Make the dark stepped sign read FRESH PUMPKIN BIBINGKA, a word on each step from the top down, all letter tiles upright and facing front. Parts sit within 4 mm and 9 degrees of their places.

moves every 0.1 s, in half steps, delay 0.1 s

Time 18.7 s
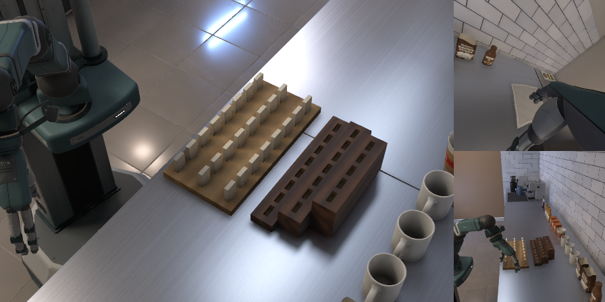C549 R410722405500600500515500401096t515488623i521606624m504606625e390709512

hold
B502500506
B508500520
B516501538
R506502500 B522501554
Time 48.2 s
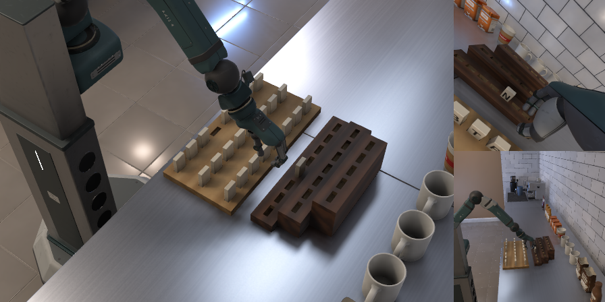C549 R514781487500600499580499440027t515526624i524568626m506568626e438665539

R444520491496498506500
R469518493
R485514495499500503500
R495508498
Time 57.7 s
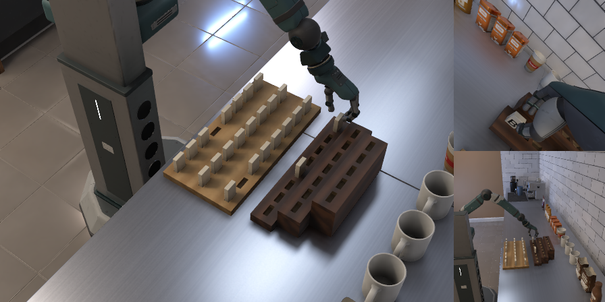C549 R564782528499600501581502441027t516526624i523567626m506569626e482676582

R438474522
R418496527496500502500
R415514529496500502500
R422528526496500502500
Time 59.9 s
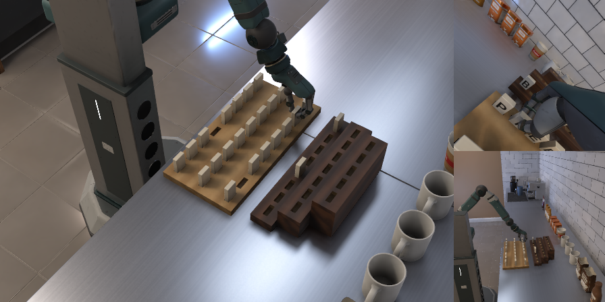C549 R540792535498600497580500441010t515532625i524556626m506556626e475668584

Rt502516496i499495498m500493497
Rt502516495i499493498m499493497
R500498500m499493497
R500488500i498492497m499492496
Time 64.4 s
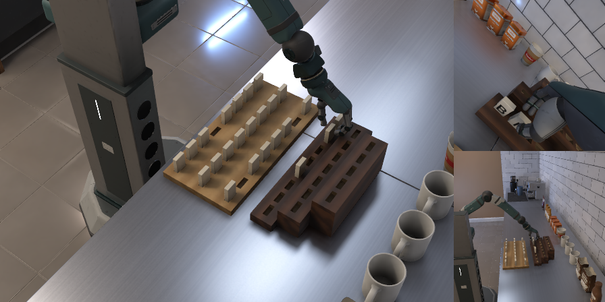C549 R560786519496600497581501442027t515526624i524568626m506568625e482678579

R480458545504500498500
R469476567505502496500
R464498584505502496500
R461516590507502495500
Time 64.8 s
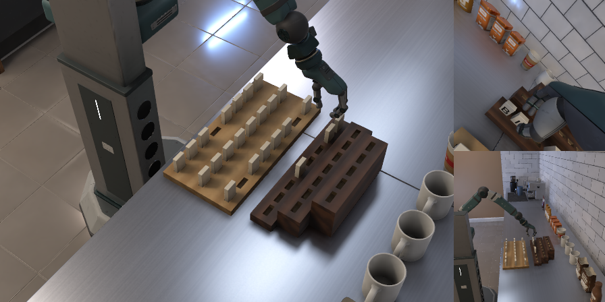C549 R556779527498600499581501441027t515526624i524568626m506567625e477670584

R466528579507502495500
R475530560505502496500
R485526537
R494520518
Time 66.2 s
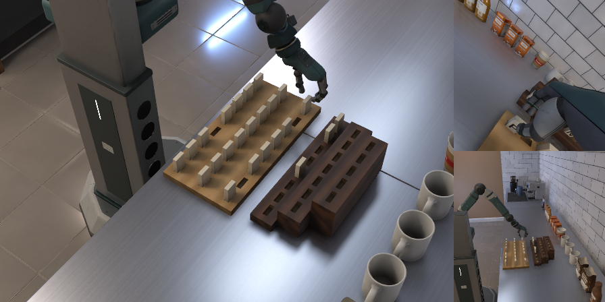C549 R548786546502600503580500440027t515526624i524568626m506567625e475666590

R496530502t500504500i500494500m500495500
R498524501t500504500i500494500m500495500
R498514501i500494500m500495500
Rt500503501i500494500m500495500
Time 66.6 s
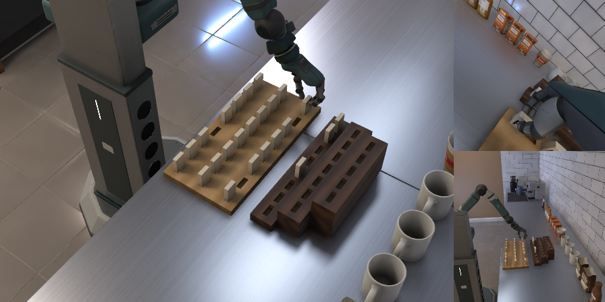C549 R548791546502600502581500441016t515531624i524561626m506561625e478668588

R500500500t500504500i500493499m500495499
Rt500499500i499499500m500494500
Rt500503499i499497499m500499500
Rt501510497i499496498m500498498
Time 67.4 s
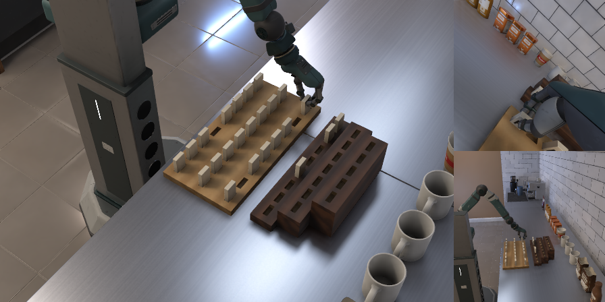C549 R548792546502600502581500441008t515533624i524555626m507556625e478669588

R500476500
R506454493
R513438484
R531434465
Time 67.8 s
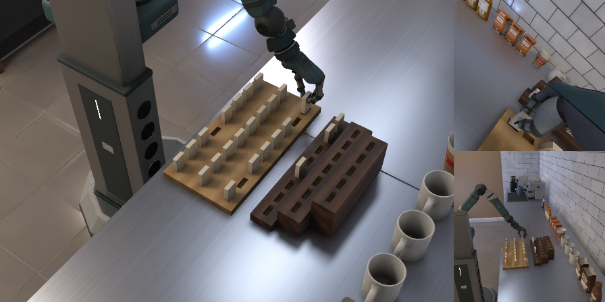C549 R548787545502600502581500441007t515534624i525555626m506556625e476666589

R548442448499500503500
R560458432499500503500
R566474423
R568486420498502501500
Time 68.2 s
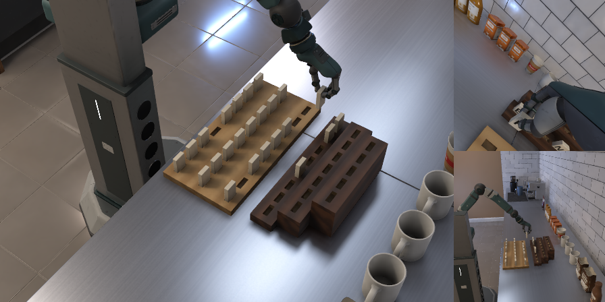C549 R557775535500600501581501441007t515534624i525555626m506556625e476667588

R567496422
R560506432498500501500
R548512443
R530514464497500499500
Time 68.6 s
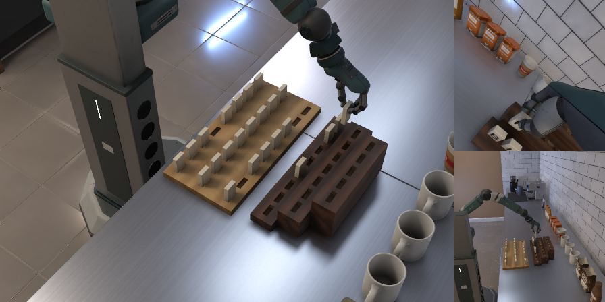C549 R571774520499600501580502440007t515534624i525555626m506556625e484679580

R514514481
R506512493
R501510497
hold
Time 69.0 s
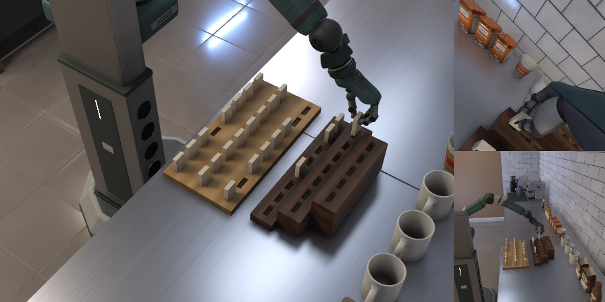C549 R576776514499600500580501440007t515534624i525555626m506556625e487686577

hold
hold
hold
hold
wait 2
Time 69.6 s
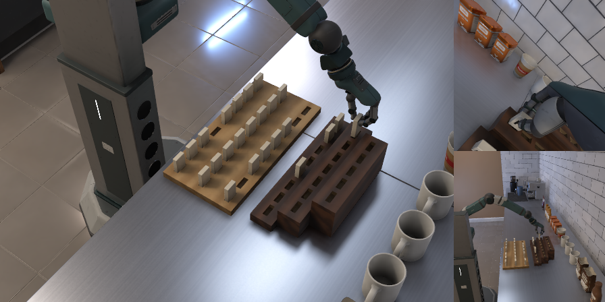C549 R576777514499600500580501440007t515534624i525555626m506556625e487686577

R502502499504506500500
R503506497509510501500
R503508497
R501508497
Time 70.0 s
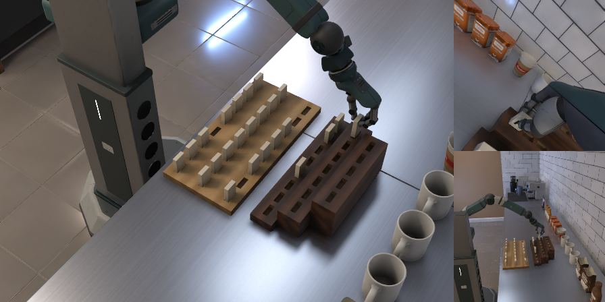C549 R576778514499600504577503437007t515534624i525555626m506556625e488687576

R500510500
R500512500
hold
hold
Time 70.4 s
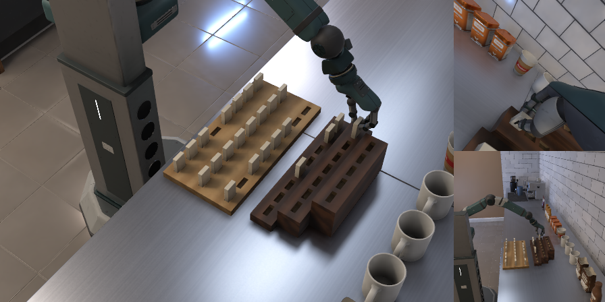C549 R576781514499600504577503437007t515534624i525555626m506556625e489689576

hold
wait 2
R500504500t501508498i498495499m500496499
R500508500t499500500i500499500m500499500
Rt500498500i500502500m500502500
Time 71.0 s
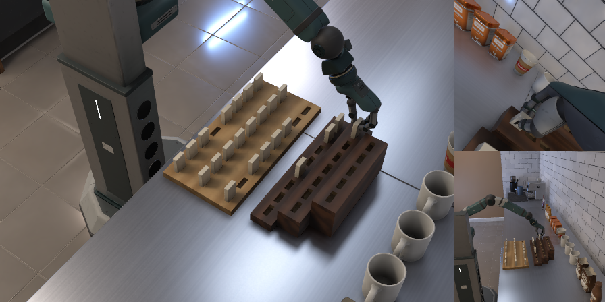C549 R576781514499600504577503437008t515533624i524555626m506557626e489689575

Rt500496500i500505500m500504500
Rt501492499i501515500m500511499
Ri500511500m500509500
Rt500497500i499507499
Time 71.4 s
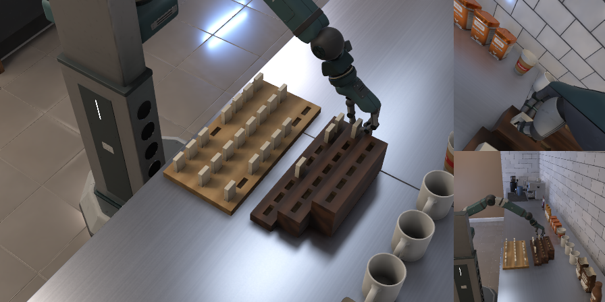C549 R576781514499600504577503437026t515526624i525567626m506565625e489689575

R500496500i499501499
R500486500m500502500
R497470503t500501500
R492452508
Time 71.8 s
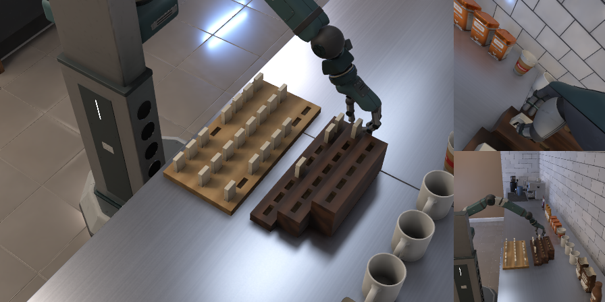C549 R576780514499600504577503437027t515525624i524568625m506567625e489689576

R482448518
R465456536
R449472554500498500500m500499500
R434490566
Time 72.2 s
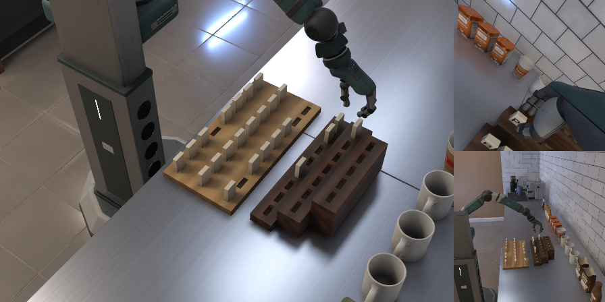C549 R571770519499600504578503437027t515526624i524568625m506568625e484680579

R427506574500498500500
R425516574500498500500
R427524574500498500500
R429530575500498500500
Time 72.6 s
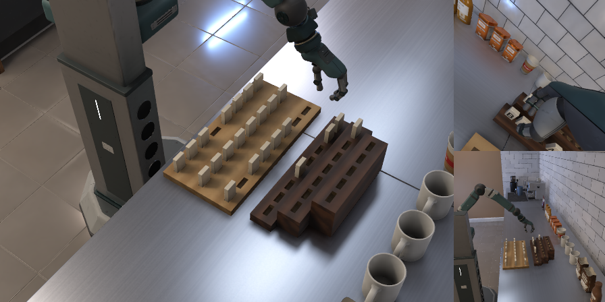C549 R553772536501600503579501438027t515526624i524568625m506567625e473664590

R429534575500496500500
R430536572
R434538566502498499500
R444536558
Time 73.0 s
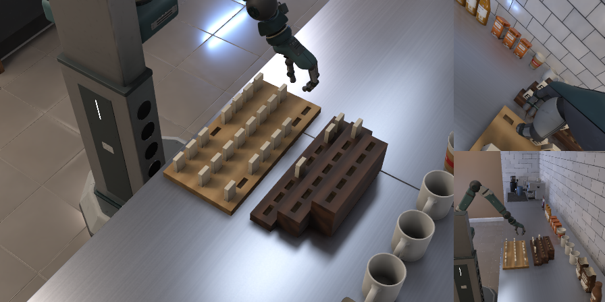C549 R540779549501600503580500440027t515526624i524568625m506567625e468659594

R457532544500498500500
R475526528
R488518514
hold
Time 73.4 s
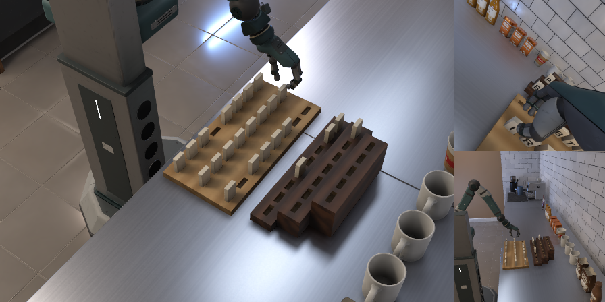C549 R532785557502600503581500441027t515526624i524568625m506567625e466658596

R500502500
R500500500
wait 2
R499514498t500505500i500496500m500496500
R497528497
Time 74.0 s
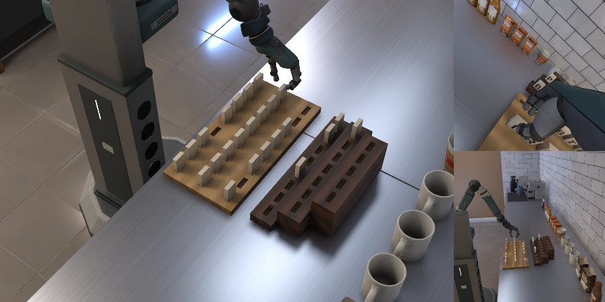C549 R532786557502600503581500441027t515526624i524568625m506567625e468659595

R499532498t500505500i500496500m500496500
R500526500t500504500i500495500m500495500
R500514500t500504500
Rt500504500i500495500m500495500
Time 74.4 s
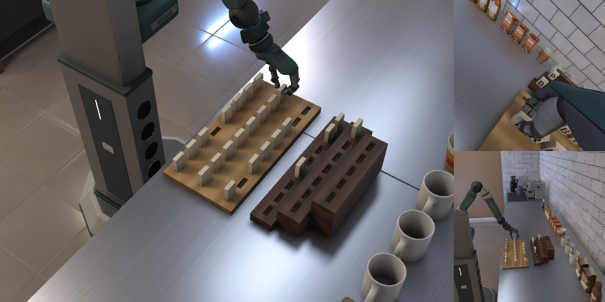C549 R532792557502600503581500441015t515532624i524562625m506561625e471662593

Rt500504500i500495500m500495500
Rt499500500i500495500m500495500
Rt500503499i499499499m500499499
Rt501510497i499498499m500498498
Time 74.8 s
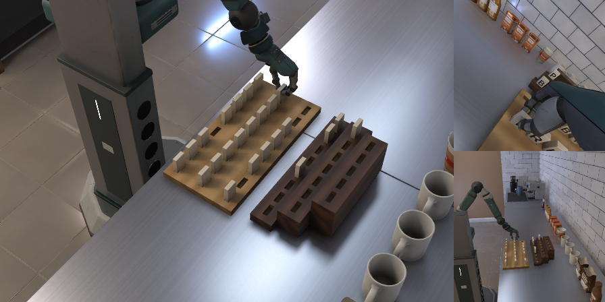C549 R532792557502600503581500441010t515533625i524557626m506557626e471662593

Rt502517494i499496498m500496497
Ri499494498m500494497
R500498500t501515495i498492497m499492497
R500490500
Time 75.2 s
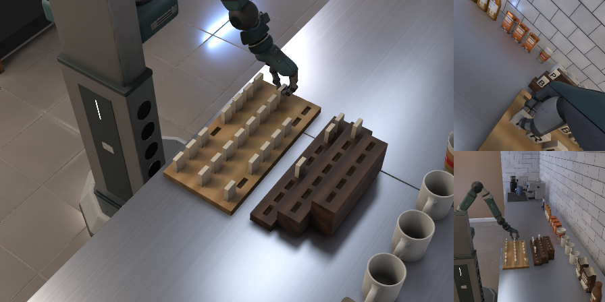C549 R532792557502600503581500441007t516536624i524559625m507558625e471662593

R500478500
R502458499
R507442495
R519436488
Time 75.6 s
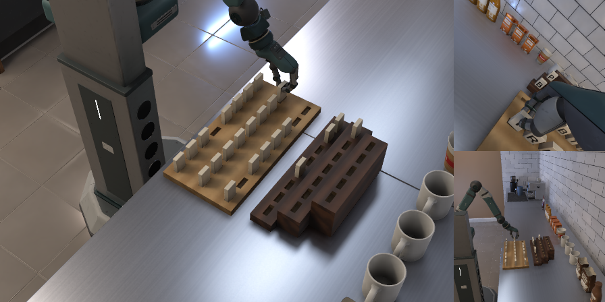C549 R532787557502600503581500441007t515536624i523558625m506557625e468659595

R529444481
R529462481
R521480487
R510490494
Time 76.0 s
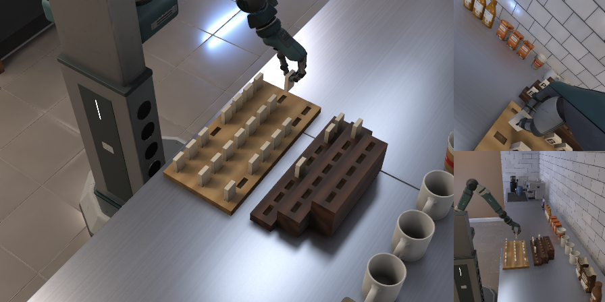C549 R537776554502600503581500441007t515536624i523558625m506557625e463656598

hold
hold
hold
B496500500
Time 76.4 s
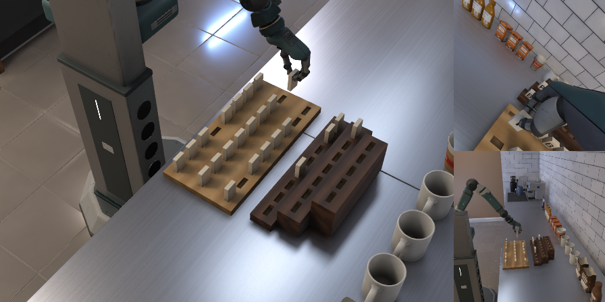C549 R538775553502600503581500441007t515536624i523558625m506557625e464656598

B483500500
B467500500
B455500500
B451500499
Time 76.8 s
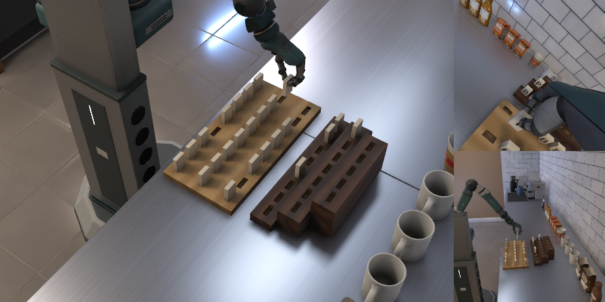C549 R533775546502600503581500441007t515536624i523558625m506557625e460656593

B455500499
B467500500
B485500500
hold
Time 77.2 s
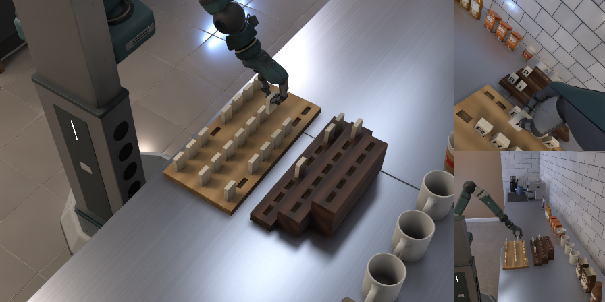C549 R522775531502600503580500441007t515536624i523558625m506557625e448656577

hold
hold
hold
hold
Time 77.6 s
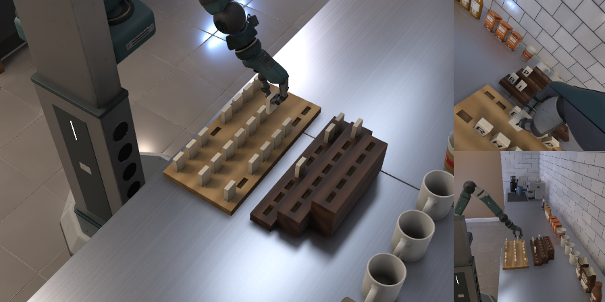C549 R523775532502600503580500441007t515536624i523558625m506557625e449656577

hold
hold
Rt500514495
hold
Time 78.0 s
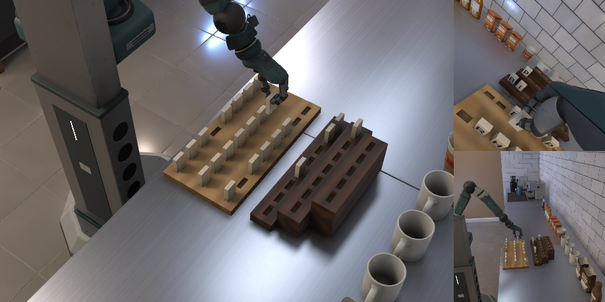C549 R523775532502600503580500441007t515536624i523558625m506557625e449656577

hold
R506496493
R512490482498500501500
R527490465496498502500
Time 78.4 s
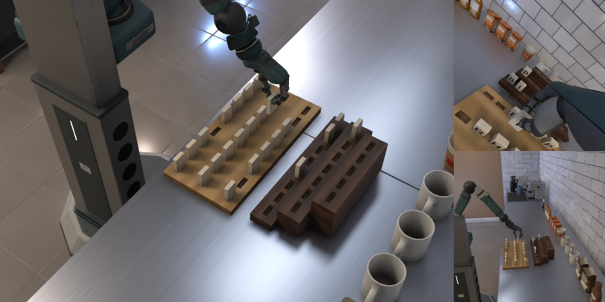C549 R524774531502600503580500441007t515536624i523558625m506557625e449656577

R539492449496498502500
R552502433494498502500
R557514422494498502500
R560526419494498502500
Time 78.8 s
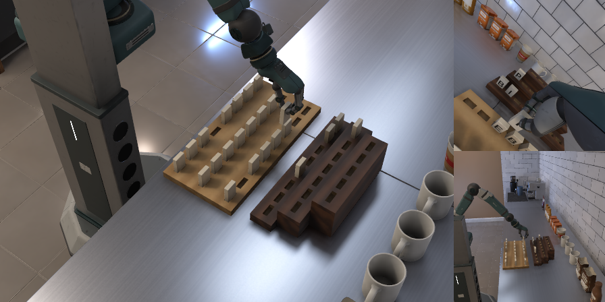C549 R533774520500600500581500442007t515536624i523558625m506557625e453660572

R557534424494498500500
R549538434494498500500
R539538447494498500500
R525532466
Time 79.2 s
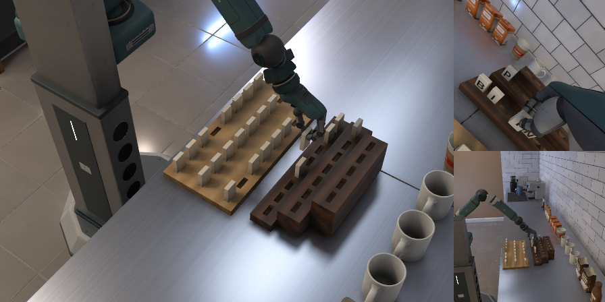C549 R544781505498600496582499443007t515536624i523558625m506557625e464672563

R512526482
R504516494
R500510500
R500504500
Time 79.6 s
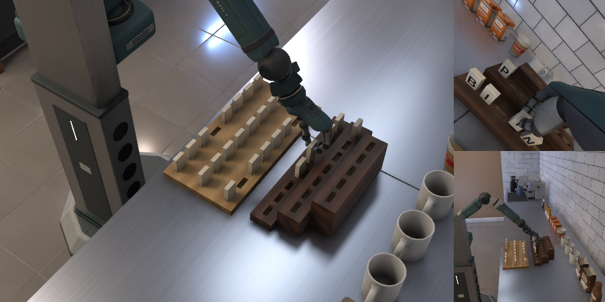C549 R547786501499600495583498444007t515536624i523558625m506557625e467678559

hold
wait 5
R499502498i500493498m500492496
R499506498499502498500
R499510498
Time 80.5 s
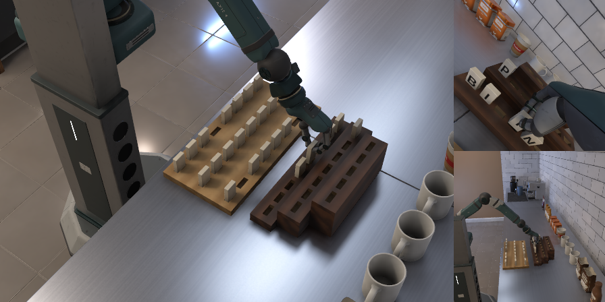C549 R547787501499600495582498443007t515536624i524558625m506557625e468678558

R500510500
R500512500
R500512500
hold
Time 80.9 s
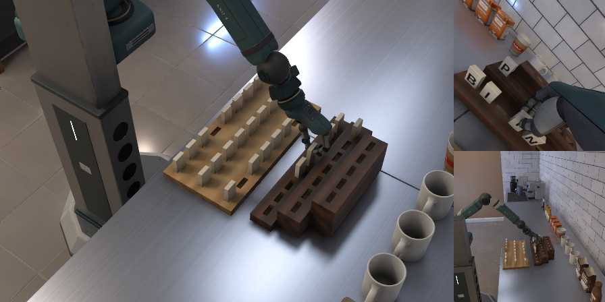C549 R547789501500600495582497443007t515536624i525558625m506557625e468679558

R500502500
hold
hold
hold
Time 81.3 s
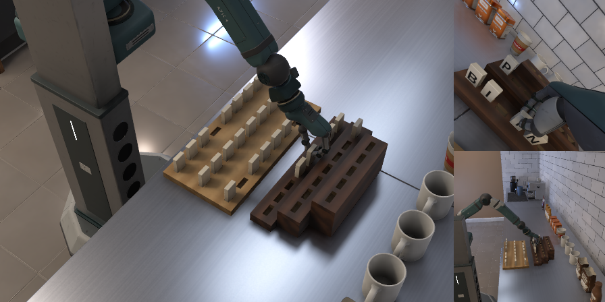C549 R547790501500600495582497443007t515536624i525558625m506557625e469680558

R500502500t501507498i499497499m500496498
R500506500t499500500i500499500m500499500
Rt500498500i500502500m500502500
Rt500496500i500504500m500504500
Rt500492500i500510500m500510500
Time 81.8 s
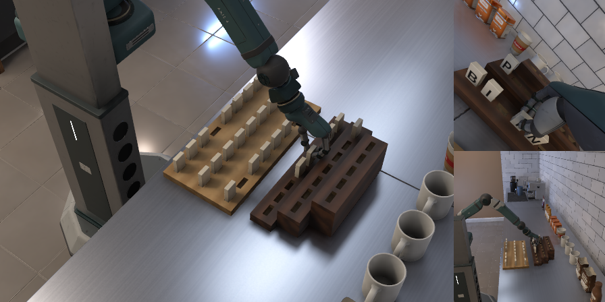C549 R547790500500600495582497443011t514533624i525559625m506559625e469680557

hold
Rt500496500i500505500m500505500
R500496500t501499500i499501500m500503500
R500488500
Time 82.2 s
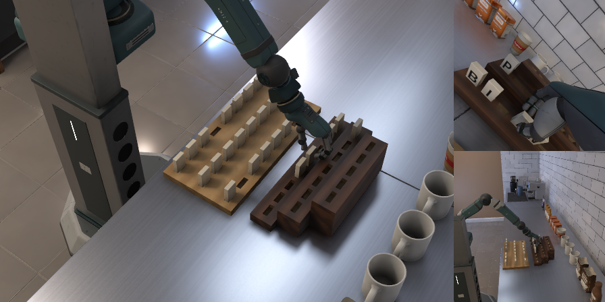C549 R547790501500600495582497443026t515526624i524567625m506566625e469680558

R498474501
R495458504
R483454511503502501500
R467462525
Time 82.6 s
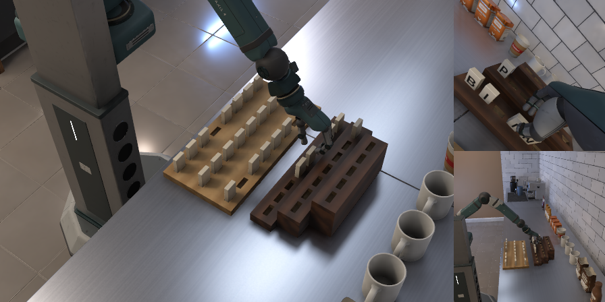C549 R546784501500600495582497443026t515526624i524567625m506568625e467677559

R448478537503502501500
R433494547503502501500
R427510550
R436520544503502501500
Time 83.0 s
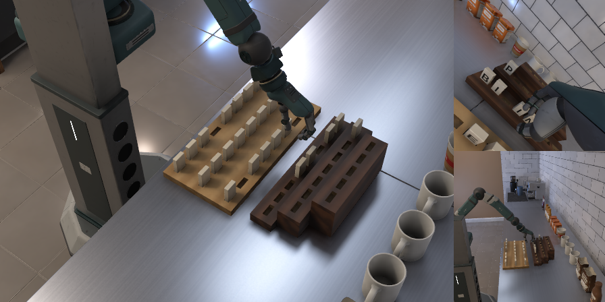C549 R534780509499600496581499441026t515526624i524567625m506568625e460668564

R452524531503502503500
R475524517
R488518507
hold
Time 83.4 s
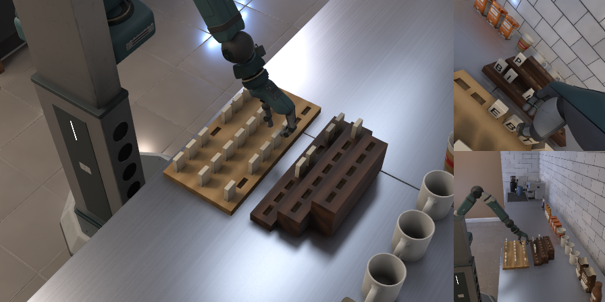C549 R526785515498600498580500441026t515526624i524567625m506568625e457665566

hold
hold
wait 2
R500514500t500505500i500495500m500496500
R500528500
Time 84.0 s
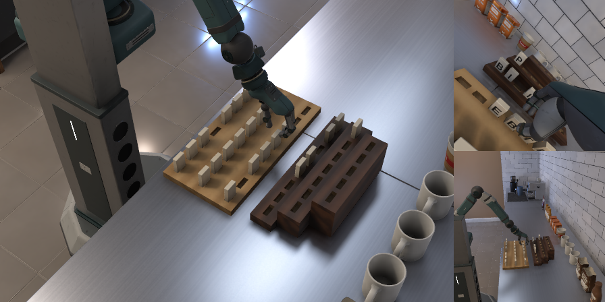C549 R525787515498600498580500441025t515527624i524566626m506567625e457666566

R500532500t500505500i500495500m500496500
R502524499t500504500i500494500m500496500
R500514500t500504500i500495500m500496500
Rt500504500i500494500m500496500
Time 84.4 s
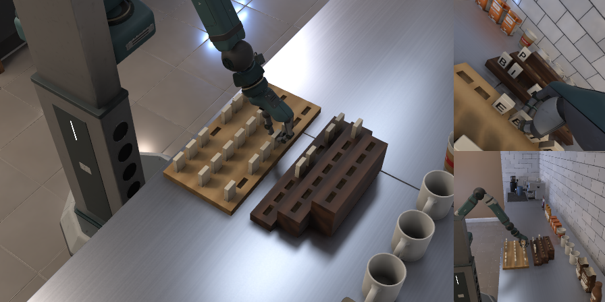C549 R525792515498600498580501441014t515533624i524560626m506562625e460668564

Rt500504500i500494500m500496500
Rt500499500i500499499m500496500
Rm500495500
Rt500506498i499495498m500499499
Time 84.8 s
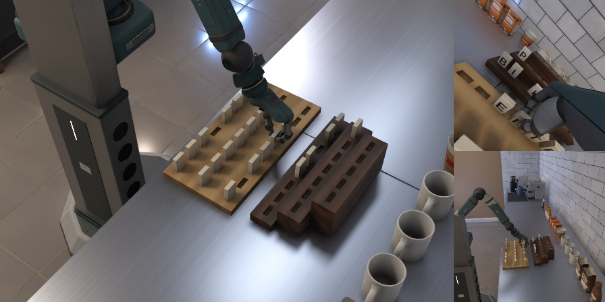C549 R525792515498600498580500441010t515532625i524557625m506557625e460668563

Rt501513496i499493498m500499498
Rt501519494i498490498m500496497
R500498500t502518494m499494497
R500490500i498490497
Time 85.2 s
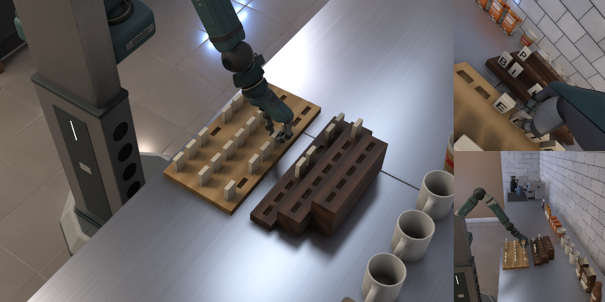C549 R525792515498600498580500441007t515535624i524557626m507558625e460668563

R500480500i498489496
R508470499
R520464496
R543468489502500499500
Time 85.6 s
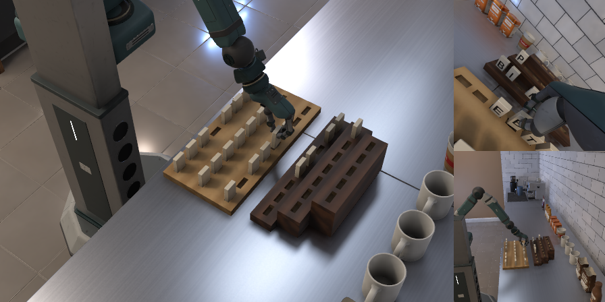C549 R527786515498600498581500441007t515535624i525556626m506558625e458666565

R566474481503502497500
R584484478505502496500
R588494478
R578504480504500498500
